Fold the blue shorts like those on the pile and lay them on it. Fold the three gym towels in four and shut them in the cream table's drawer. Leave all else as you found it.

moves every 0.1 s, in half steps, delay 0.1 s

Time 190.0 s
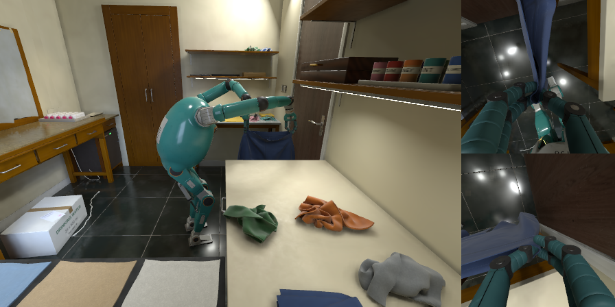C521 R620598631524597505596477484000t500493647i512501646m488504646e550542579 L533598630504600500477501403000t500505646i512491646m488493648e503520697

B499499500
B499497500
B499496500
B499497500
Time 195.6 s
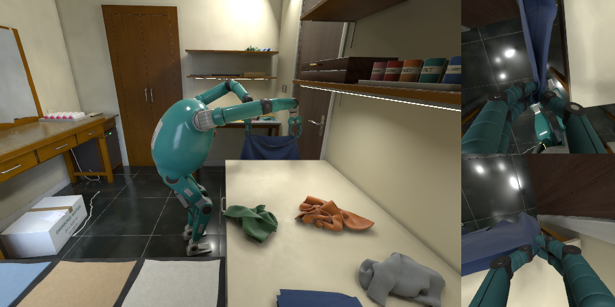C521 R620599603523597505596478486000t500494646i512501646m488504646e551543550 L535598602506600500478502402000t500505646i512491646m488493648e503519669

hold
hold
hold
E506501
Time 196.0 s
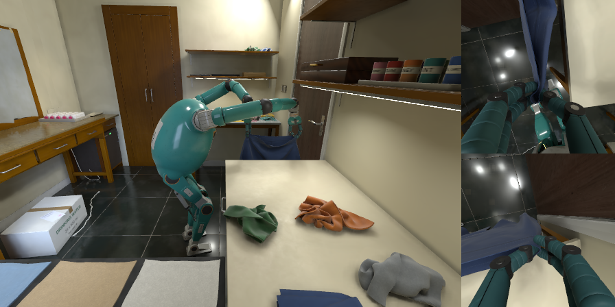C521 R620599603523597505596478486000t500494646i512501646m488504646e551543550 L535598602506600500478502402000t500505646i512491646m488493648e503519669

E527502
E558505
E589507
E606509
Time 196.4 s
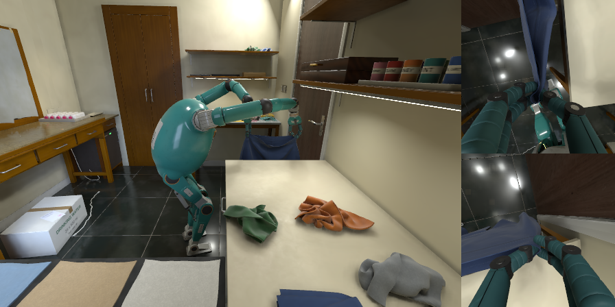C521 R620599603523597505596478486000t500494646i512501646m488504646e551543550 L535598602506600500478502402000t500505646i512491646m488493648e503519669

E603508
E580506
hold
hold
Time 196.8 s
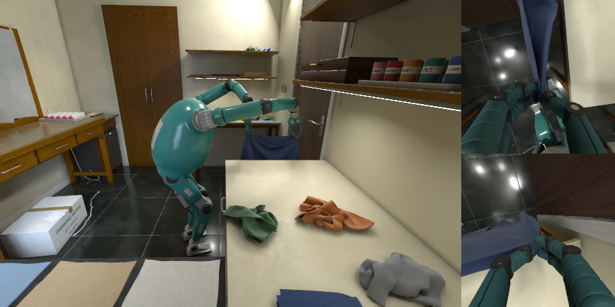C521 R620599603523597505596478486000t500494646i512501646m488504646e551543550 L535598602506600500478502402000t500505646i512491646m488493648e503519669

hold
hold
hold
hold
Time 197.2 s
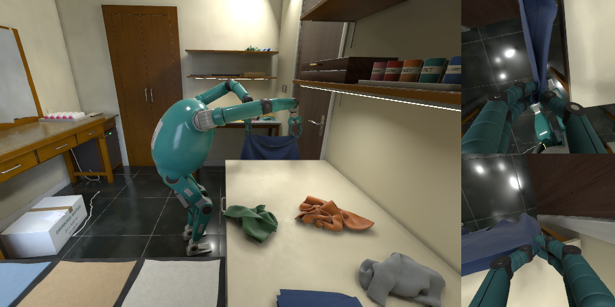C521 R620599603523597505596478486000t500494646i512501646m488504646e551543550 L535598602506600500478502402000t500505646i512491646m488493648e503519669

hold
hold
hold
hold
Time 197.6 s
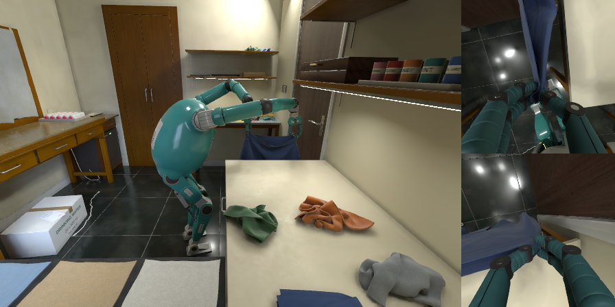C521 R620599603523597505596478486000t500494646i512501646m488504646e551543550 L535598602506600500478502402000t500505646i512491646m488493648e503519669

hold
hold
hold
R516496499503502490500 L512500499500502504500
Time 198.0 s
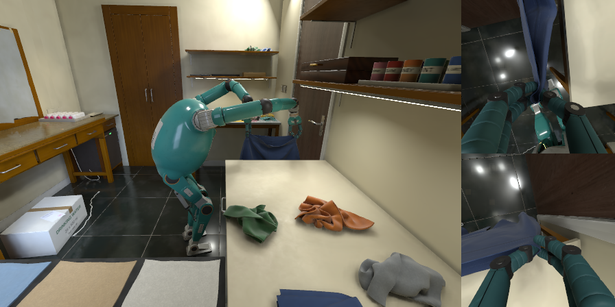C521 R620599603523597505596478486000t500494646i512501646m488504646e551543550 L535598602506600500478502402000t500505646i512491646m488493648e503519669

R531496501505502482500 L530502500501502507500
R540498501506502480500 L537504499501504507500
R540498501504504480500 L537502499499504506500
R540496501504504480500 L534502500499504506500
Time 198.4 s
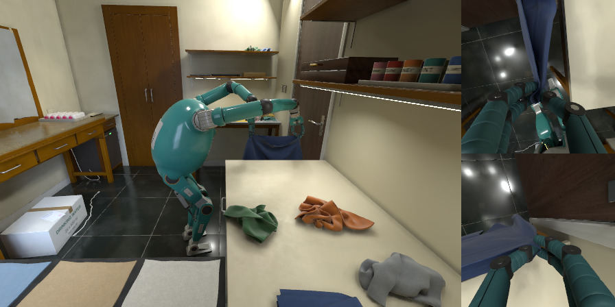C521 R627599603534594507593467484000t500494646i512501646m488504646e551543549 L542598602503600501477501403000t500505646i512491646m488493648e505523667

R536496501504502480500 L531502501501504507500
R522498500 L519502499
R512498499503502495500
R504498502
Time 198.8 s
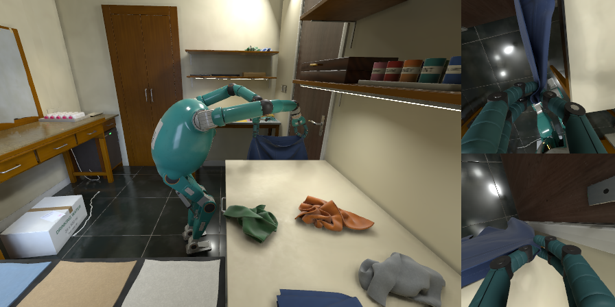C521 R632598603544590508589458483000t500494646i512501646m488504646e551543549 L547598602499600501476500403000t500505646i512491646m488493648e508527664

hold
hold
hold
B496500500
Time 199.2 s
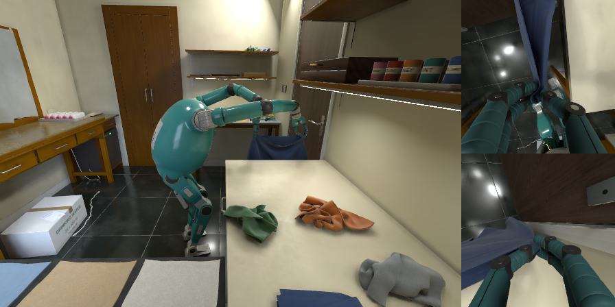C521 R632598604544589509589458482000t500494646i512501646m488504646e551544548 L548598602500600501476501403000t500505646i512491646m488493648e508527664

B484499500
B470499500
B463498500
B469499500
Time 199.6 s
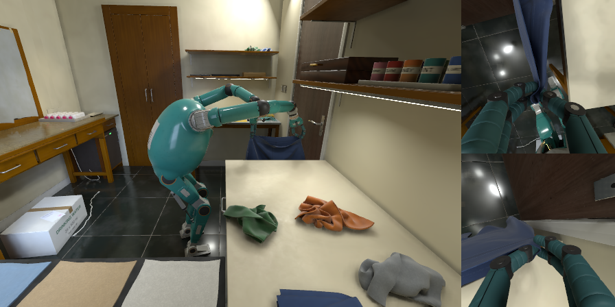C521 R625599601544589509589458482000t500494646i512501646m488504646e545544546 L540598599499600501476500403000t500505646i512491646m488493648e502527662

B485499500
B497498500
B501496500
B500493500
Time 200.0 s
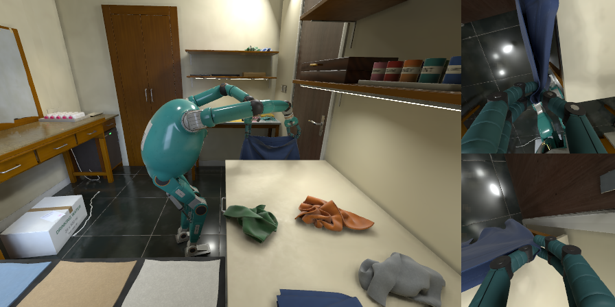C521 R619598598544589509589458482000t500494646i512501646m488504646e537543542 L534598597500600500476500403000t500505646i512491646m488493648e494527658

B497489500
B495486500
B494483500
B493480499
